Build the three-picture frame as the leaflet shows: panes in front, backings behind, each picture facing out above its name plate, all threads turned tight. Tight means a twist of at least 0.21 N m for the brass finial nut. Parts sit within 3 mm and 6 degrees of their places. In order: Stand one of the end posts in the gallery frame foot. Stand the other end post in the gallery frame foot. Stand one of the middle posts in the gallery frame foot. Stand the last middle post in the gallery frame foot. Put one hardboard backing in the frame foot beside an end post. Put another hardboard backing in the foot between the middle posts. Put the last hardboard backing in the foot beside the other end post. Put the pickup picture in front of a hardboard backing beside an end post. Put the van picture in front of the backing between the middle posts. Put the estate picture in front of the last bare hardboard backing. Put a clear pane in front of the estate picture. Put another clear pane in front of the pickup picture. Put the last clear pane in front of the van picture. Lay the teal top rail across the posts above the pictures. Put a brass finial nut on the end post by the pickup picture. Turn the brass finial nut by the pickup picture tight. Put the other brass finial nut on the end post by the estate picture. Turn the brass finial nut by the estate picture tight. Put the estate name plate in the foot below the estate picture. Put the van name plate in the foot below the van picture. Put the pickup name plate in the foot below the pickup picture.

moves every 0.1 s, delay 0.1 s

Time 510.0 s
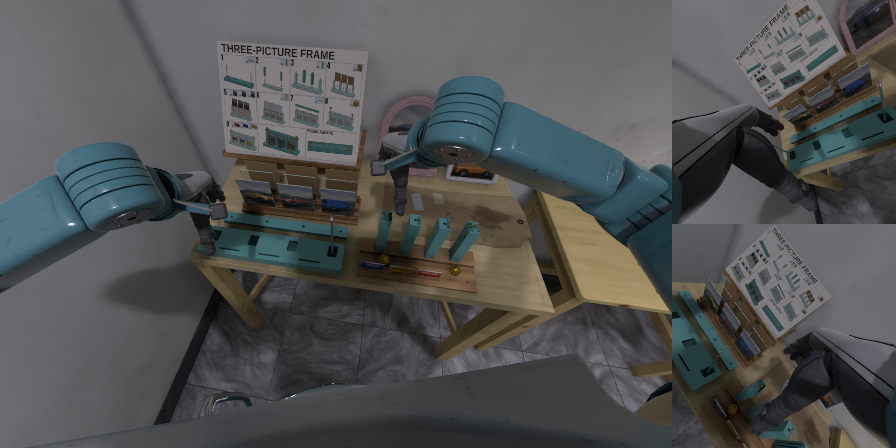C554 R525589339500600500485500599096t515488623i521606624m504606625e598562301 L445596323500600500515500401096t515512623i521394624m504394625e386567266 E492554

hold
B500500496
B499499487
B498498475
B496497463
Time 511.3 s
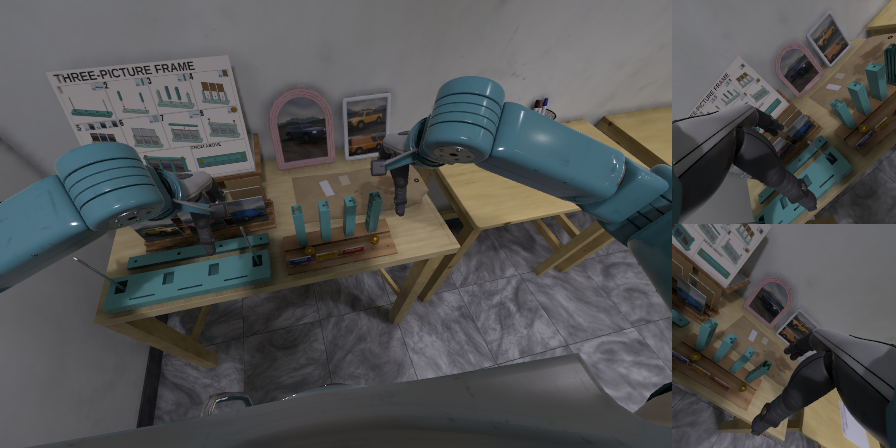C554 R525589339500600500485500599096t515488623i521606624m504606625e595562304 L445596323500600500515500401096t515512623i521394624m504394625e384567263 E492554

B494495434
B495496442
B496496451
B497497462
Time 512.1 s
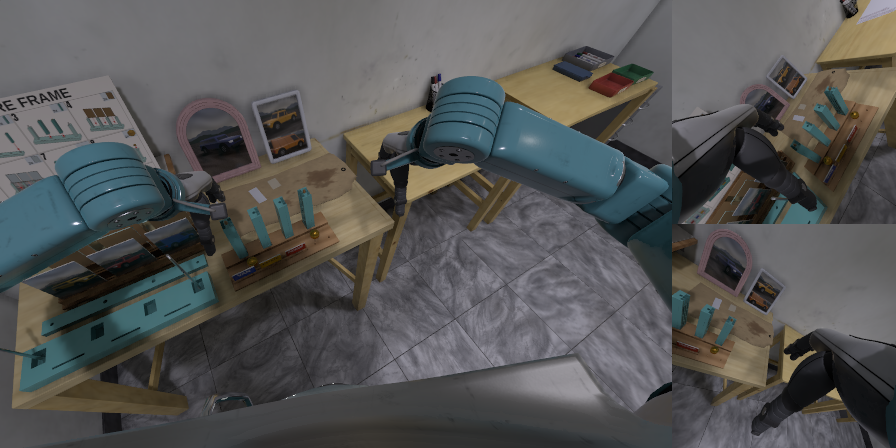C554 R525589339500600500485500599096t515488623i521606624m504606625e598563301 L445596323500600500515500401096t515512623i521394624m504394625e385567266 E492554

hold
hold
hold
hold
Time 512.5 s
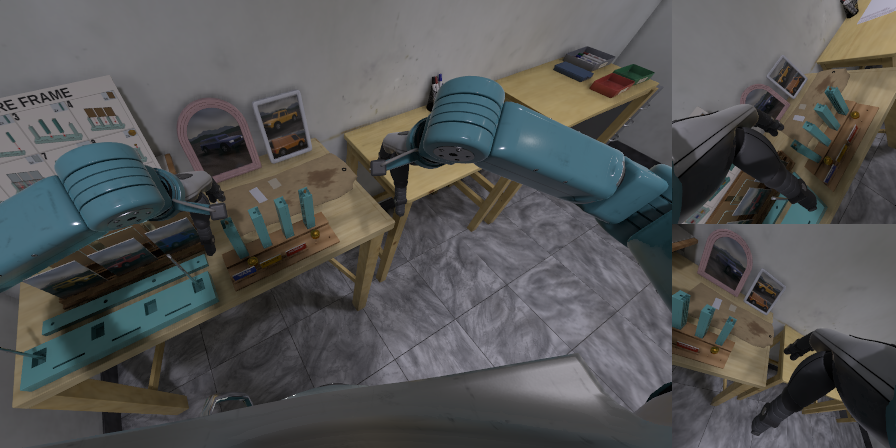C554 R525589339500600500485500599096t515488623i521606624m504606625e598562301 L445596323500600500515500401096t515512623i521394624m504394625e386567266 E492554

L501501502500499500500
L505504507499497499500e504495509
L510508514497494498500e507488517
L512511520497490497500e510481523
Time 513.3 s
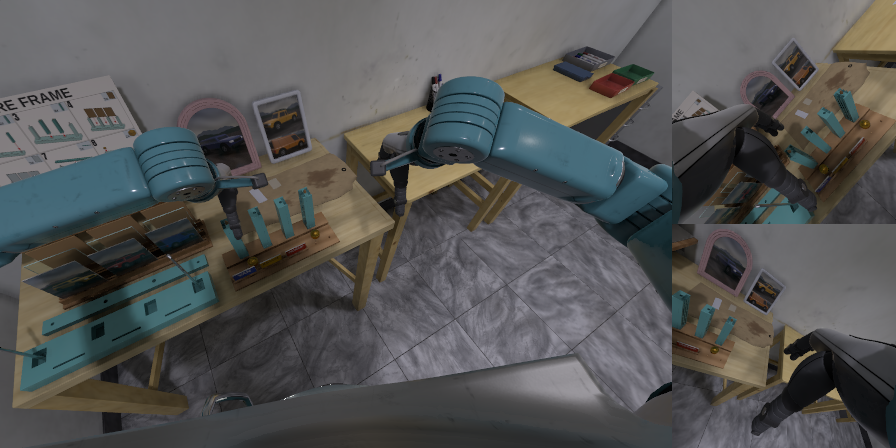C554 R525589339500600500485500599096t515488623i521606624m504606625e598563301 L450602335503600496536495407096t515512623i521394624m504394625e392558278 E492554

L492502521503488502500e509478514
L494500513502492501500e506486508
L497500505
hold
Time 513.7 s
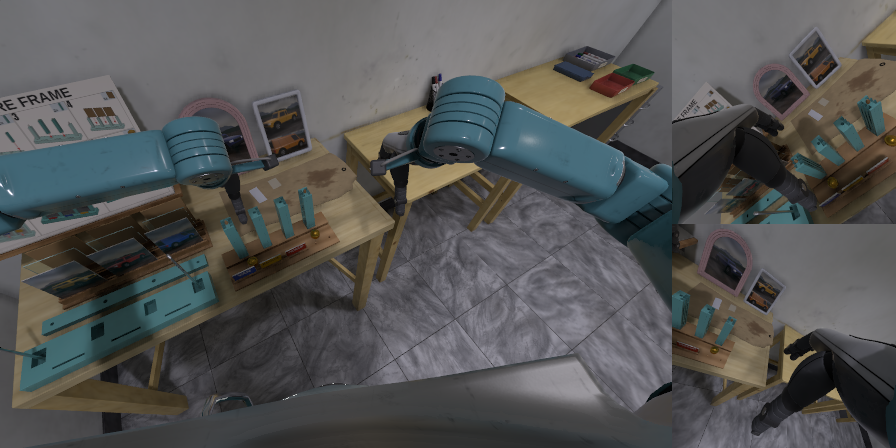C554 R525589339500600500485500599096t515488623i521606624m504606625e598563301 L447603343500600499550499413096t515512623i521394624m504394625e396549284 E492554

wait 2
L500499500
R500499500e500502502 Le499501501
Re499504503 L500499500
Re498506505 Le499506502
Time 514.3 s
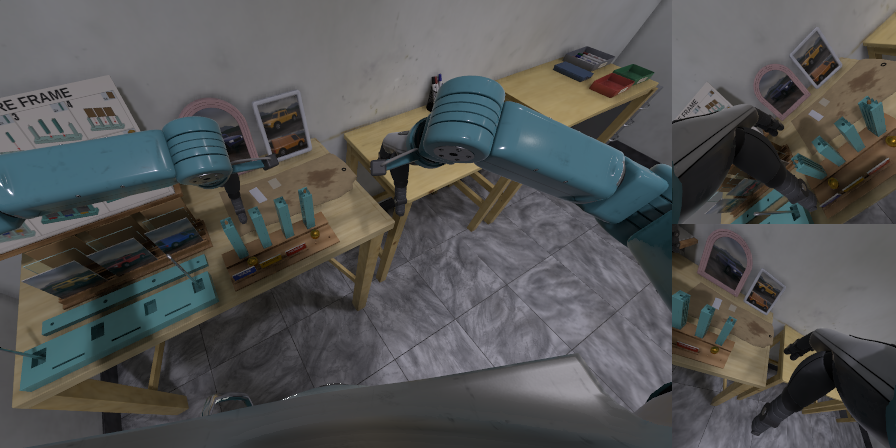C554 R525588339500600500485500599096t515488623i521606624m504606625e598562301 L447602343500600500549500413096t515512623i521394624m504394625e396548284 E492554

Re498507506 Le498508502
R500499500e497510507 Le498510503
Re497511509 L500498500e498509504
Re496511510 Le498510504
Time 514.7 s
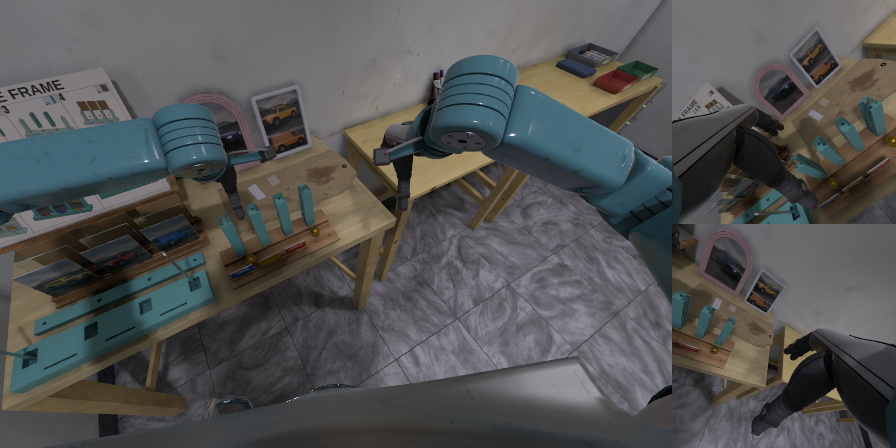C554 R526583338500600500485500599096t515488623i521606624m504606625e597560302 L447597342500600500549500413096t515512623i521394624m504394625e395546284 E492554

Re496511510 Le498512505
Re495511510 Le498512505
Re495512510 L500500500e499512505
Re495511510 Le499511505
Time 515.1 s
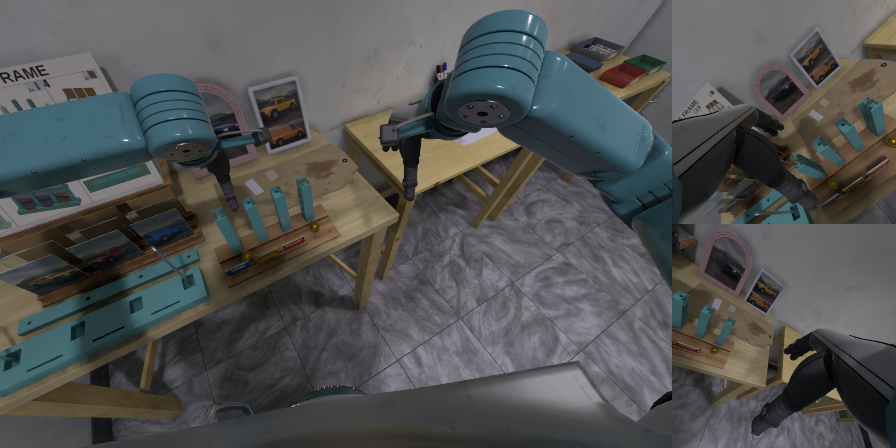C554 R526574335500600500485500599096t515488623i521606624m504606625e596556304 L448588339500600500549500413096t515512623i521394624m504394625e395542283 E492554

R500500500e495510510 Le499510505
R500501500e495509509 L500501500e499510505
Re496508508 Le500508504
Re497506506 Le500506503
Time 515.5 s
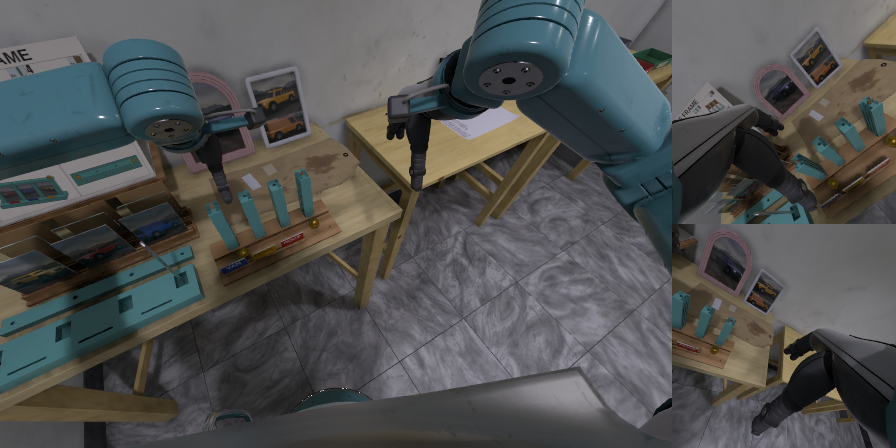C554 R526566333500600500485500599096t515488623i521606624m504606625e594553306 L448580337500600500549500413096t515512623i521394624m504394625e394538283 E492554

hold
R500501500 L500501500
hold
hold
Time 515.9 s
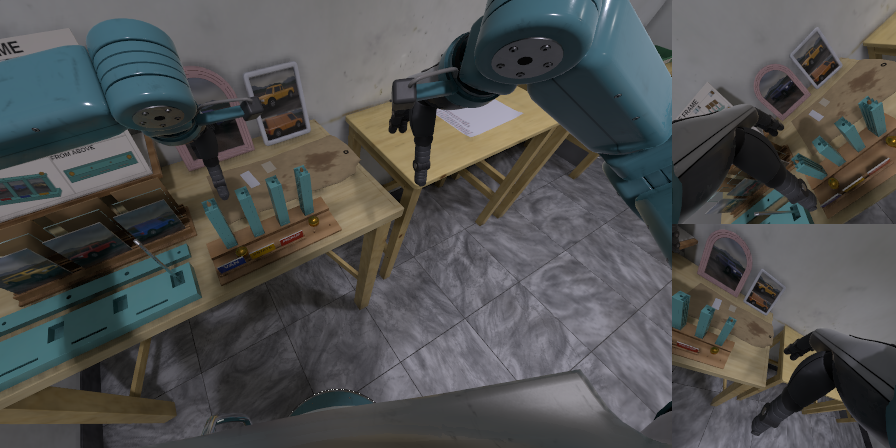C554 R526563332500600500485500599096t515488623i521606624m504606625e593551306 L448577336500600500549500413096t515512623i521394624m504394625e394537283 E492554

hold
hold
hold
E511497
E534492
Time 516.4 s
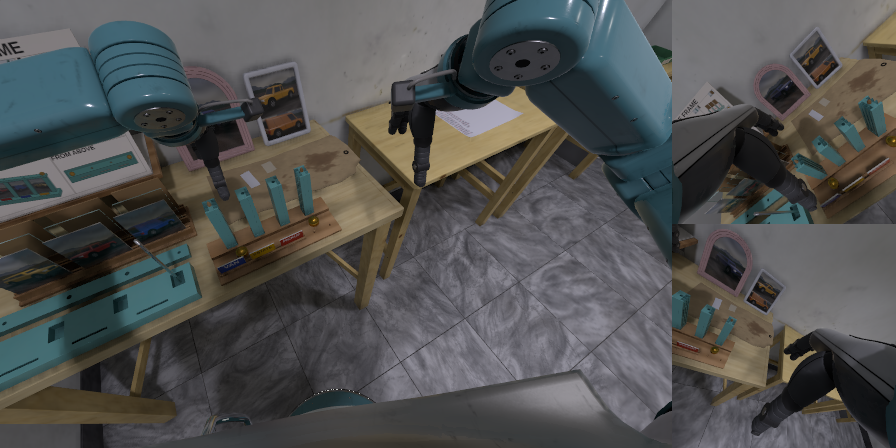C554 R527564332500600500486500599096t515488623i521606624m504606625e594551306 L448577336500600500549500413096t515512623i521394624m504394625e394537283 E492554

E567484
E599476
E624469
E637466
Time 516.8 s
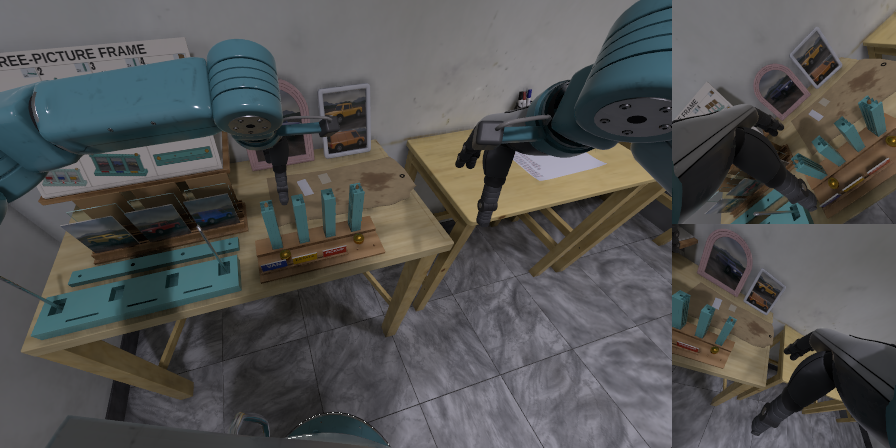C550 R555565318500600500516500599096t515488623i521606624m504606625e611553274 L482579346500600500521500402096t515512623i521394624m504394625e414538311 E509550

E636466
E621470
E595477
E560486
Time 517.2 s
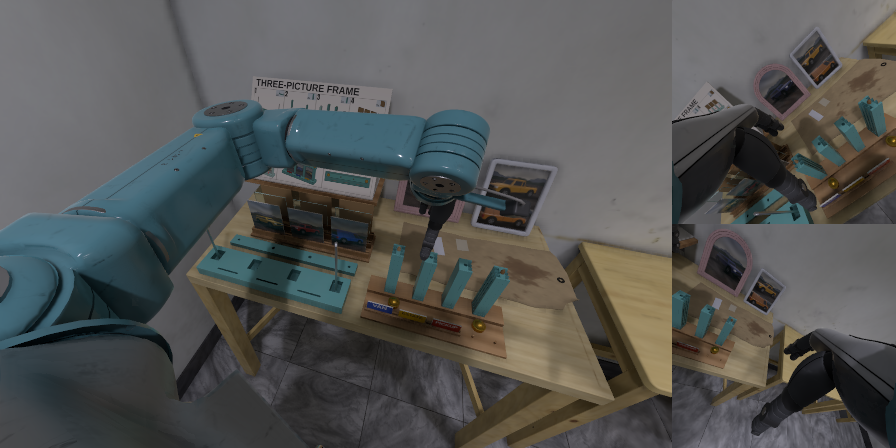C542 R594568273500600500566500575096t515488623i521606624m504606625e617555205 L546582335500600500465500406096t515512623i521394624m504394625e471541342 E542541

hold
hold
hold
hold
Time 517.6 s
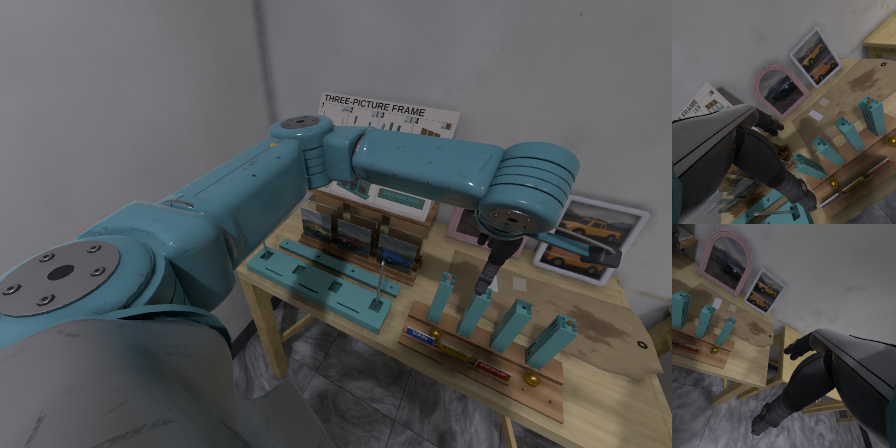C540 R599569258500600500577500564096t515488623i521606624m504606625e612556187 L562582327500600500451500413096t515512623i521394624m504394625e488542345 E550539

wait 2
R512507473e503489456 L509511504t500499500i500501500m500502500
R524515446e497484414 L519522508t500493501i500507501m500507500
R531519429e482486394 L525532508t500489501i500512501m500512500
R532519428e464483395 L525536509t500485501i500514501m500512500
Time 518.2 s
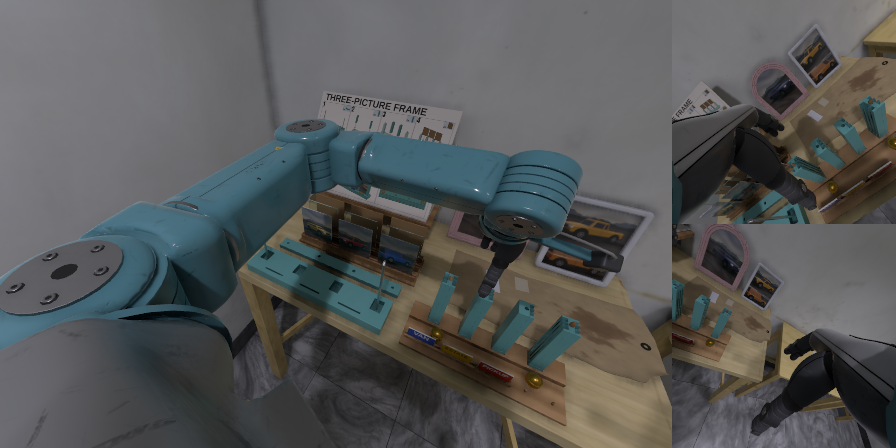C540 R604571247500600500577500564096t515488623i521606624m504606625e612552170 L566586328500600499451499413096t515510624i521397625m504396625e491544344 E551539

R528518436e455475410 L520538509t500487500i500512500m500512500
R522514449 L513534506t500488500i500511500m500512500
R515509466 L506526503t500494500i500511500m500512500
R507504484 L503514502t500493500i500505500m500505500
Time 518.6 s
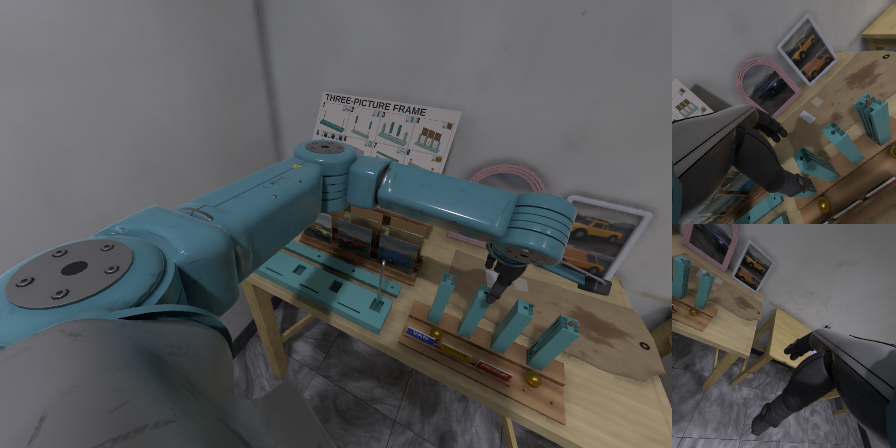C539 R615578221500600500577500564096t515488623i521606624m504606625e596543133 L574601332499600499451499413066t515494624i521413625m504412625e495551342 E551539

R502501496 L501504501i500504500m500505500
Lt500496500
Li500503500m500502500
L500501500i500501500m500501500
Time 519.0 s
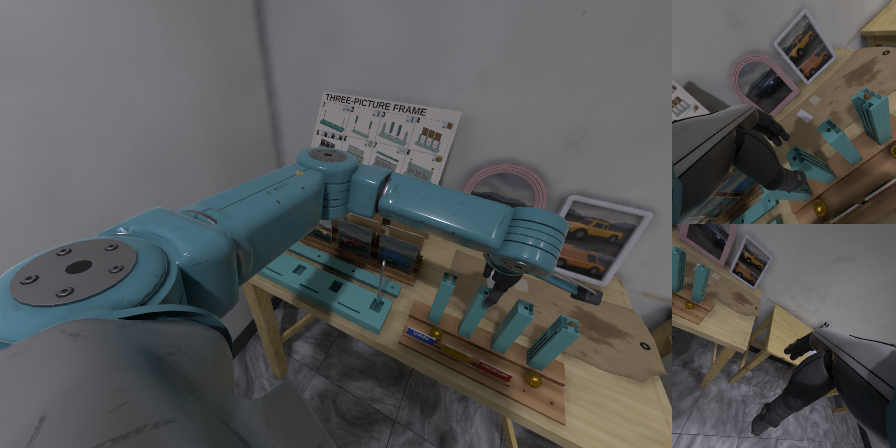C540 R617579217500600500577500564096t515488623i521606624m504606625e592539128 L575604332500600500451499413052t515487624i521420626m504419625e495553341 E551539

L499510500t500496500i500503500m500502500
L499522500t500499500i500499500m500501500
L499532501501500500500i500499500
L500536501e500515496
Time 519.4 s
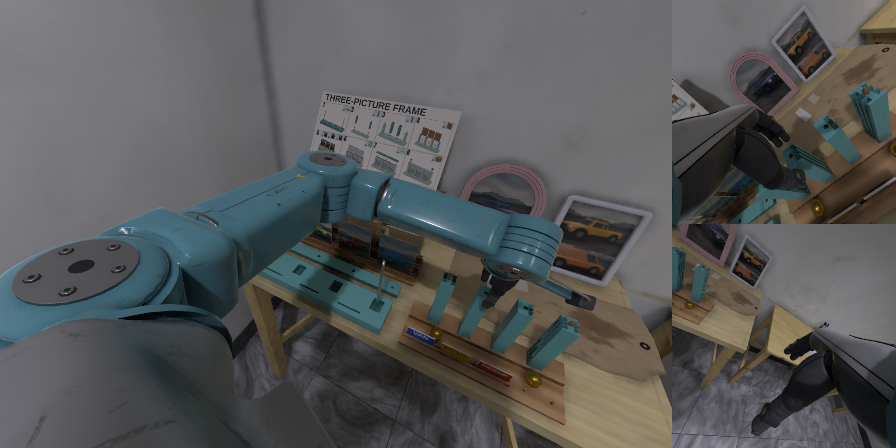C539 R617579217500600500577500564096t515488623i521606624m504606625e592539129 L574609332500600500451500413048t515485624i521422626m504421625e495555341 E551539

L500531500
L500522500
L499512499
L500504500
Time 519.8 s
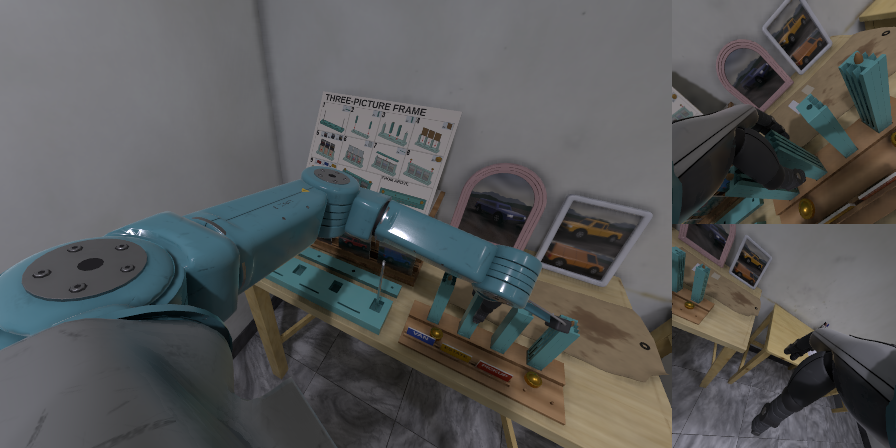C539 R617579217500600500577500564096t515488623i521606624m504606625e592539129 L574621332500600500451500413049t515485624i521421626m504421625e495561339 E551539

L500501500500501500500
hold
hold
Lt501487500i500508500m500507500
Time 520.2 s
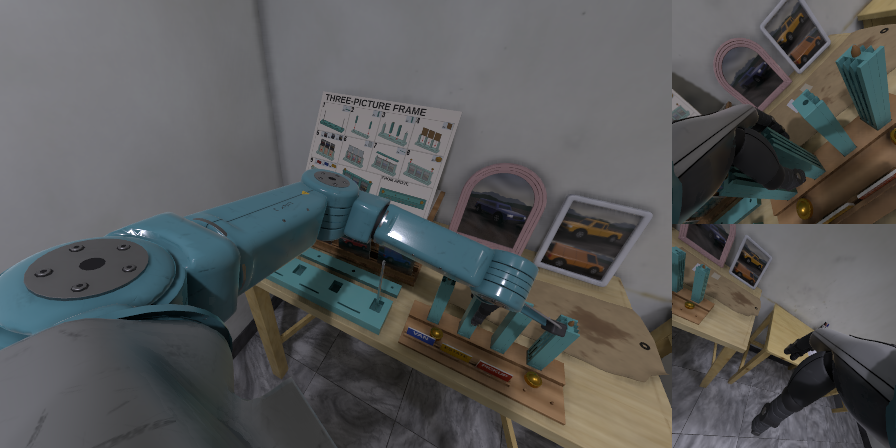C539 R617579217500600500577500564096t515488623i521606624m504606625e592539129 L574622332500600501450500413049t515485624i521421626m504421625e495561339 E551539

Li502507501m499508501
Lt502478496i502512498m500512496
Lt503477493i502512498m500512496
Lt503477492i501512497m501511496
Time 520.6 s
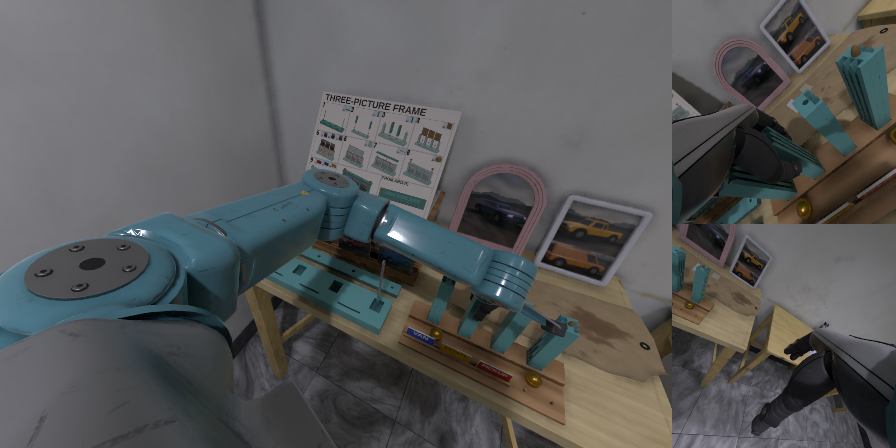C539 R617579217500600500577500564096t515488623i521606624m504606625e592539129 L574623332500600500450500413029t517473624i523428626m504429625e495561339 E551539

Lt501477492i501512497m501511496
Lt499477491
Li500512497
Lt500477491
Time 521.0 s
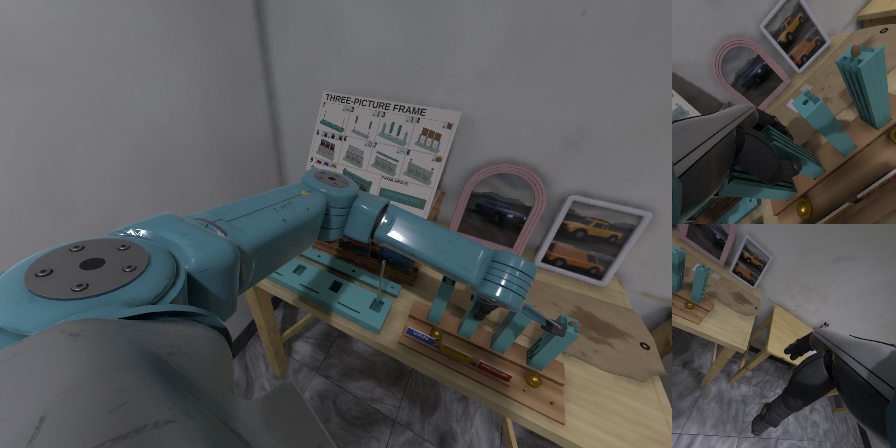C539 R617579217500600500577500564096t515488623i521606624m504606625e592539129 L574623332500600500450500413028t517472623i526429625m505429624e495561339 E551539

Lt502477492
hold
hold
L500486500
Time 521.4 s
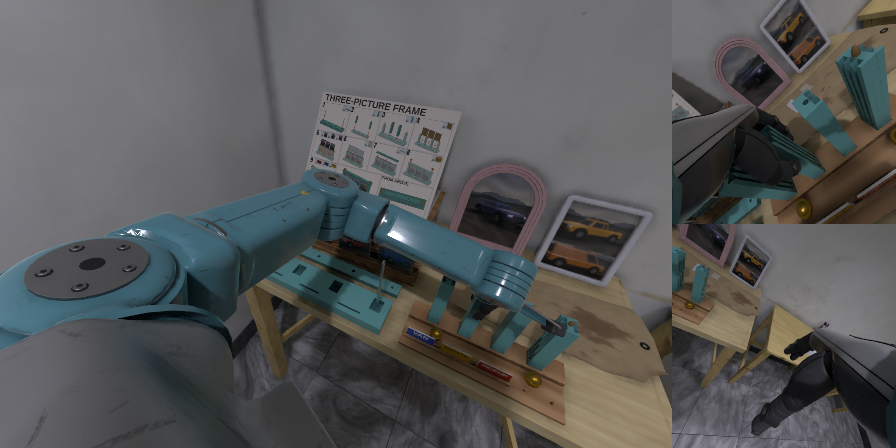C539 R617579217500600500577500564096t515488623i521606624m504606625e592539129 L574623332500600500450500413028t516472623i527429625m505429624e495561339 E551539

L500470500
L500453500e500476506
L500442500e501470506
L500435500e502468505
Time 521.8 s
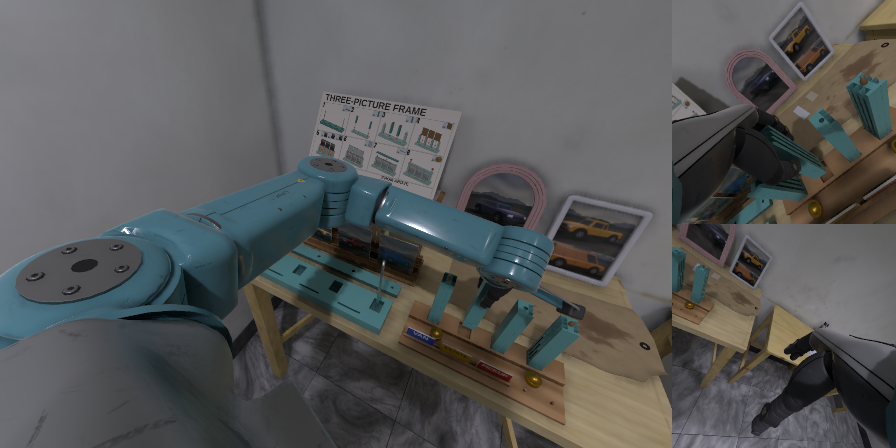C540 R617579217500600500577500564096t515488623i521606624m504606625e592539129 L574608332500600501450501413028t516472623i527429625m505429624e495556340 E551539

L498435501500499500500e501468504
L491437504e495469505
L481442508e484471508
L465457516
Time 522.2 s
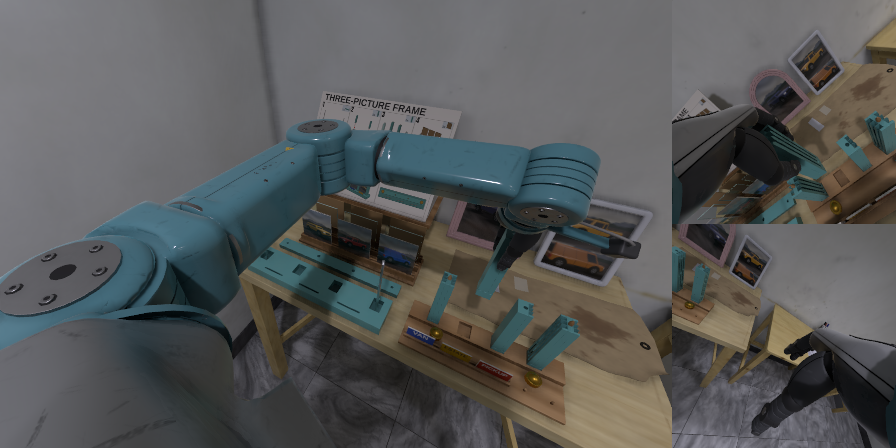C539 R617579217500600500577500564096t515488623i521606624m504606625e591539129 L572581333501600501451501413028t516472623i527429625m505429624e494543343 E551539

L452473523
L443488527500499500500
L440496527
L440500527
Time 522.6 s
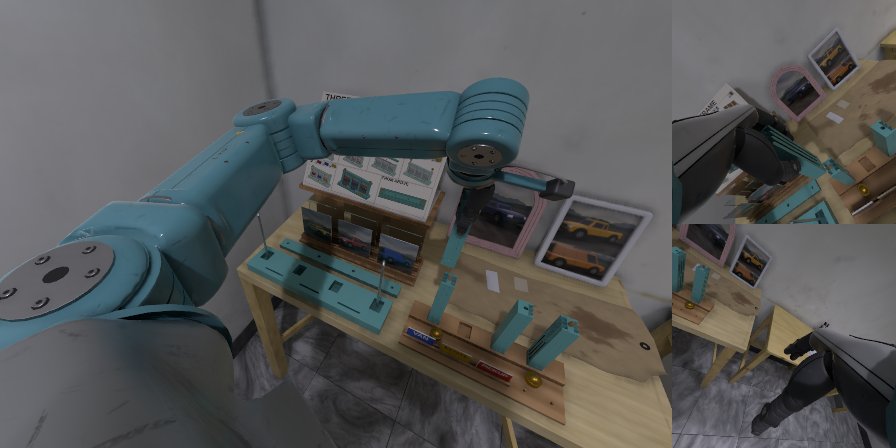C540 R617579217500600500577500564096t515488623i521606624m504606625e592539128 L551571342501600501452501412028t516472623i527429625m505429624e476538349 E551539

L440500527e430501500
L440500528e430500493
L440500528501499501500e432498486
L440501527e433499480
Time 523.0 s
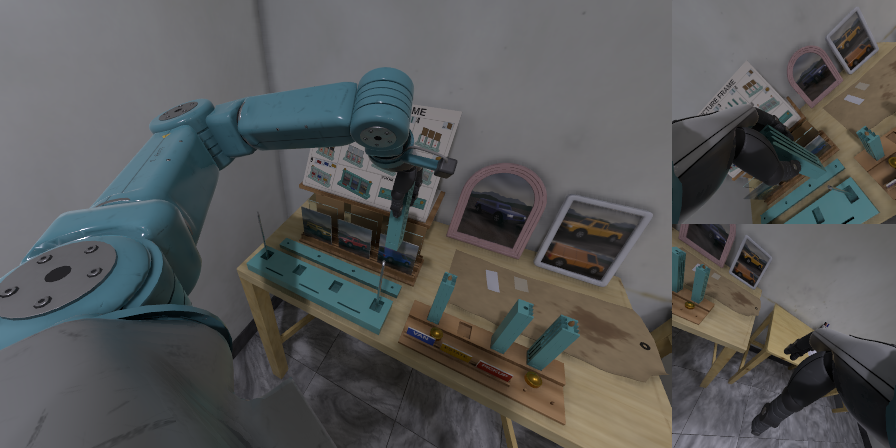C540 R617579217500600500577500564096t515488623i521606624m504606625e592539129 L526571354501600501452501412028t516472623i527429625m505429624e447539349 E551539

L440500527
L440500527
L441499528
L440500527500499500500
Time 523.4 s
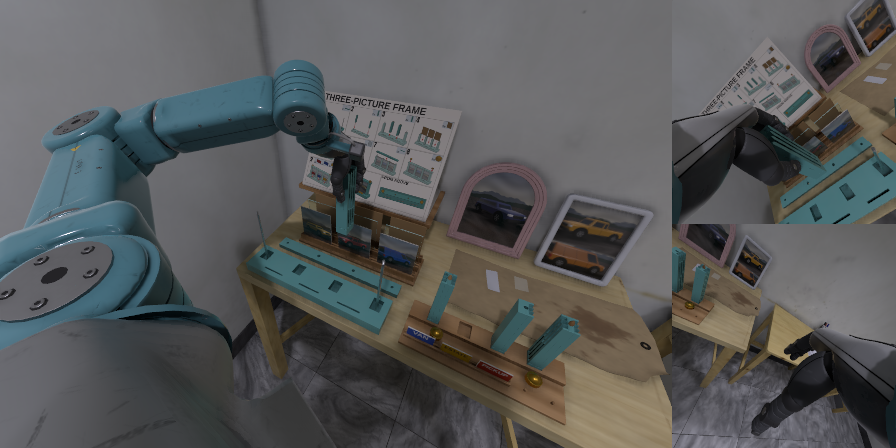C540 R617579217500600500577500564096t515488623i521606624m504606625e592539128 L501571365501600502452502412028t516472623i527429625m505429624e420538338 E551539

L440500527
L440500527
L440500528
L440500528
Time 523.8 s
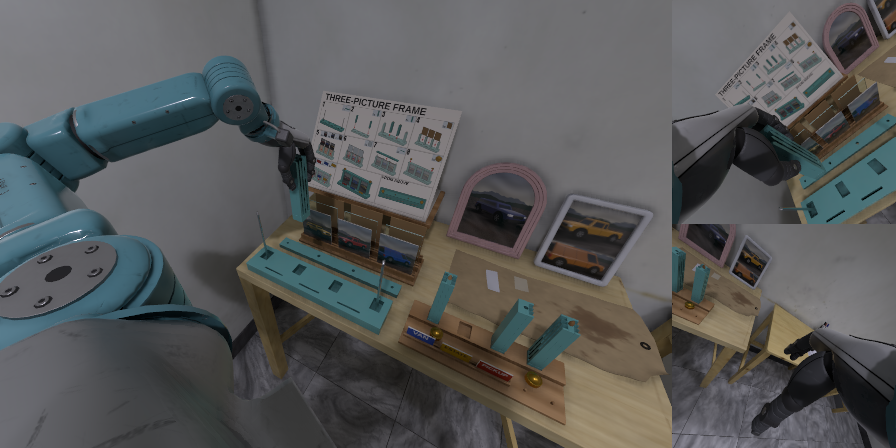C539 R617579217500600500577500564096t515488623i521606624m504606625e592539129 L476571376501600502453502412028t516472623i527429625m505429624e402539322 E551539

L442500526501499500500e485503477
L450502522
L460504518
L475508512
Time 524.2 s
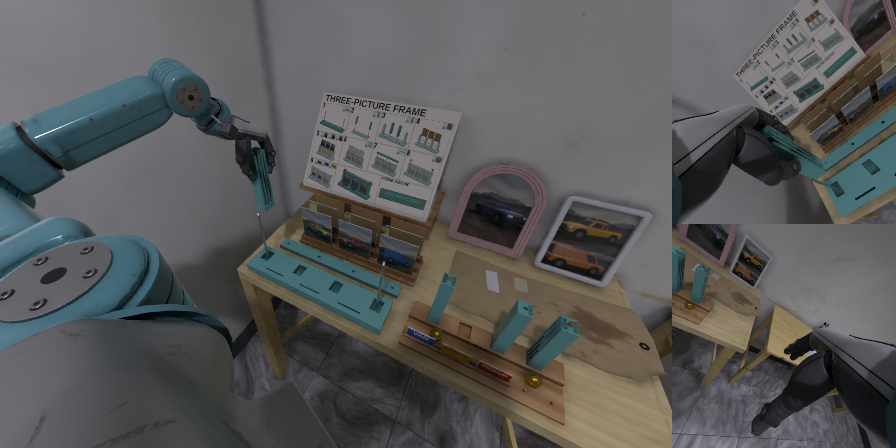C539 R617580217500600500577500564096t515488623i521606624m504606625e592539129 L454573387502600502454503411028t516472623i527429625m505429624e395540312 E551539

L489511506
L497508502
L499503500
hold
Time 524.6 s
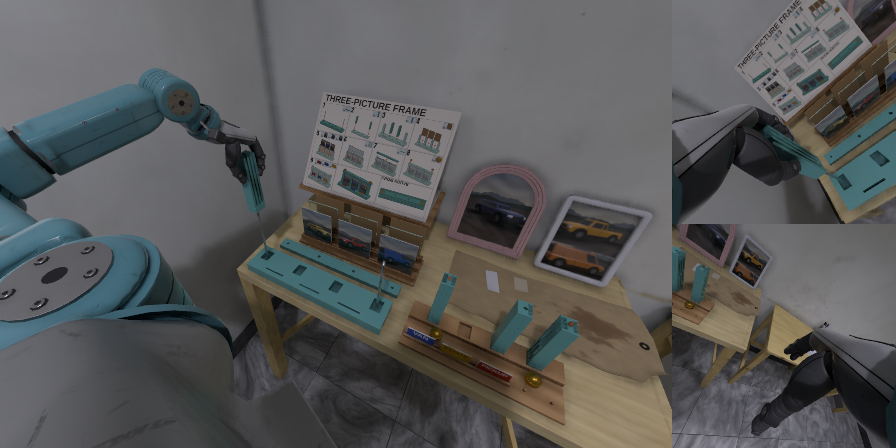C540 R617580217500600500577500564096t515488623i521606624m504606625e592540129 L449576389501600503454503411028t516472623i527429625m505429624e394540310 E551539

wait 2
L500501500
L500503500
L500505499499500500500
L500506499
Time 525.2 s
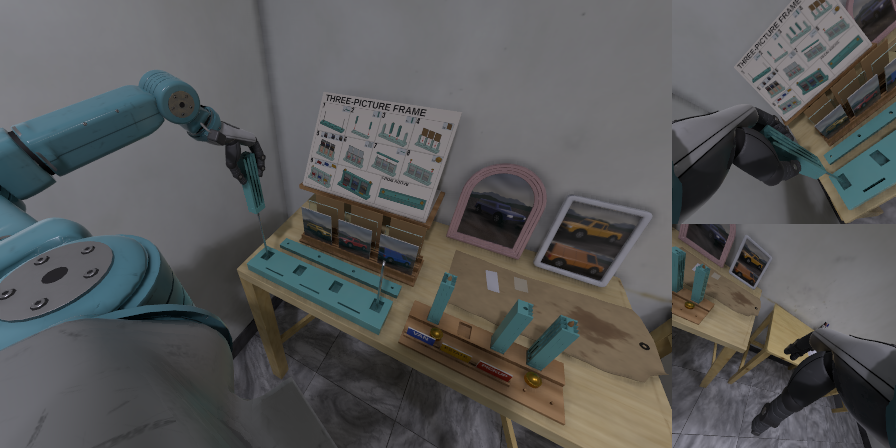C539 R617580217500600500577500564096t515488623i521606624m504606625e592540129 L449577389501600503454503411028t516472623i527429625m505429624e394540309 E551539

L500506500
L500506500
L500506500
L500506500
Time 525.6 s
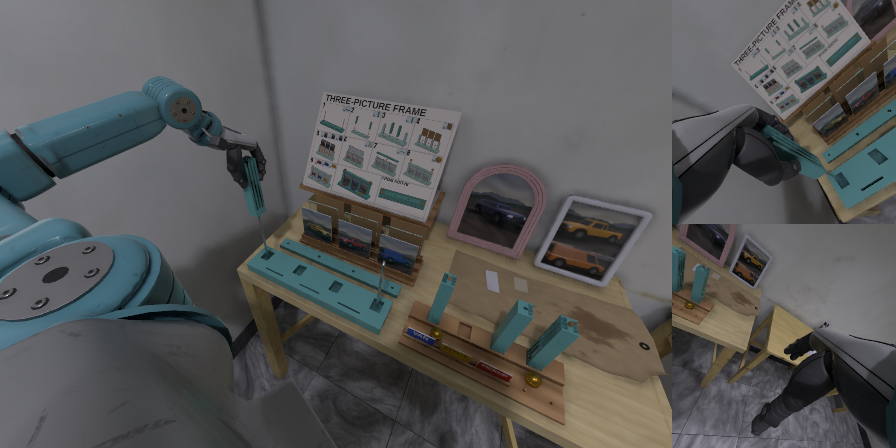C540 R617580217500600500577500564096t515488623i521606624m504606625e592540129 L449579389501600502454502411028t516472623i527429625m505429624e394540309 E551539

L500505500
L500505500
L500506500
L500506500
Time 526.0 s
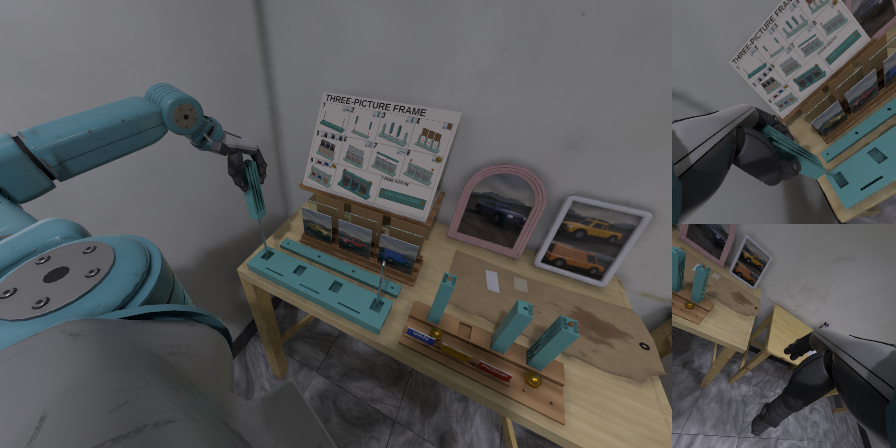C539 R617580217500600500577500564096t515488623i521606624m504606625e592540129 L449582389501600502454502411028t516472623i527429625m505429624e394540309 E551539

L500505500
hold
L500501499
hold
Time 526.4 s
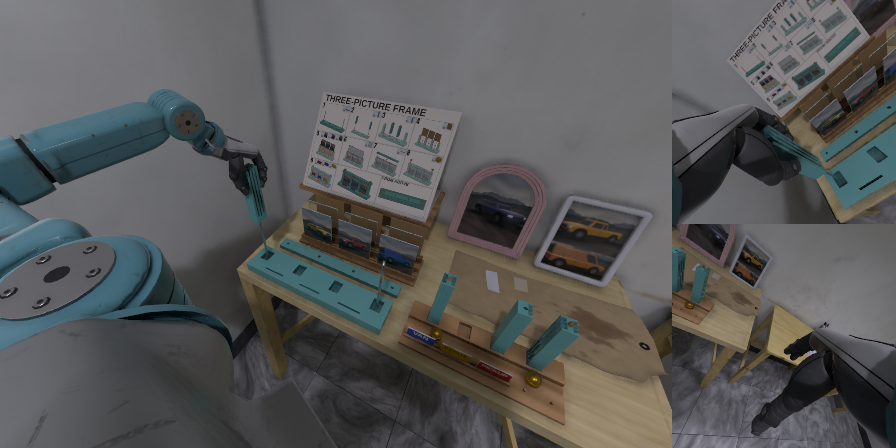C540 R617580217500600500577500564096t515488623i521606624m504606625e592540129 L449584389501600502454502411028t516472623i527429625m505429624e394540309 E551539

L500500500
hold
L500508500
L500520500e501505501
L500536500e501506501
